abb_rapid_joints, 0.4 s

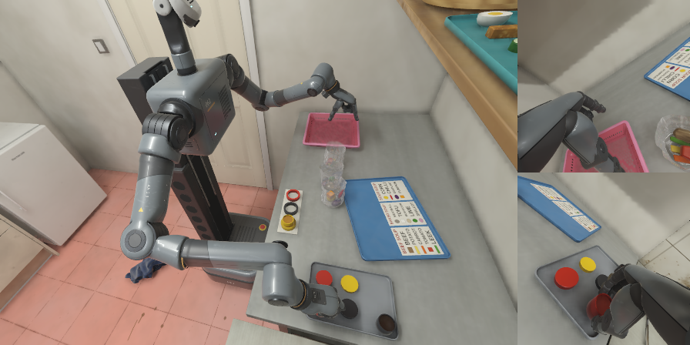R joints -5 57 -6 100 58 -49 -3, 529 -451 46, 1 0 -100, 98 22 1, 35, tips 16 20 124, 26 71 125, 6 71 124, -13 41 59. L joints 13 36 -10 119 20 -88 36, 567 297 188, 0 0 -100, -98 -18 0, 69, tips 17 13 122, 29 -101 125, 6 -44 75, -13 -40 66. Torso joints 699. Base. Camera 503 -676 780, -27 67 -69, 96 25 -13
T_ROB_R: MoveAbsJ [-4.5,57.3,-6.0,99.8,58.0,-48.6,-3.1], vmax, fine, tool0;
T_ROB_R: g_MoveTo 34.9;
T_ROB_R: Set_thumb [16.1,19.7,123.6];
T_ROB_R: Set_index [25.7,70.9,124.7];
T_ROB_R: Set_middle [5.6,71.5,124.3];
T_ROB_R: Set_ring [-13.4,41.1,58.8];
T_ROB_L: MoveAbsJ [12.7,36.1,-10.1,118.6,19.9,-88.5,35.9], vmax, fine, tool0;
T_ROB_L: g_MoveTo 69.0;
T_ROB_L: Set_thumb [16.8,12.9,121.8];
T_ROB_L: Set_index [28.5,-101.1,125.1];
T_ROB_L: Set_middle [5.6,-44.0,74.6];
T_ROB_L: Set_ring [-13.1,-40.4,66.3];
Set_torso [699.4];
Set_base [0.0,0.0,0.0];

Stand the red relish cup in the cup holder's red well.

T_ROB_R: MoveAbsJ [-8.9,60.4,-1.7,114.4,54.9,-55.2,7.1], vmax, fine, tool0;
T_ROB_R: g_MoveTo 20.0;
T_ROB_R: Set_thumb [16.8,27.1,122.7];
T_ROB_R: Set_index [25.7,66.0,123.9];
T_ROB_R: Set_middle [5.6,68.6,123.5];
T_ROB_R: Set_ring [-13.3,41.6,58.0];
T_ROB_L: MoveAbsJ [12.8,36.1,-10.1,118.6,20.0,-88.5,35.9], vmax, fine, tool0;
T_ROB_L: g_MoveTo 69.2;
T_ROB_L: Set_thumb [16.9,13.2,122.1];
T_ROB_L: Set_index [28.8,-105.1,123.9];
T_ROB_L: Set_middle [5.6,-44.0,74.7];
T_ROB_L: Set_ring [-13.2,-40.3,66.3];
